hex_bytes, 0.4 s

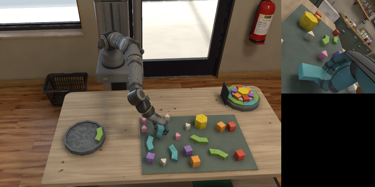R 85 924 791, 6 100 -3, 89 -7 -45, 20, tips 12 22 105, 21 54 106, 6 56 105. Base. Camera 974, -1 66 76, 100 1 0

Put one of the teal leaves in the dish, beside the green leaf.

4A84236F47EA7E9B2DEEE800800800800800800800800800800800800
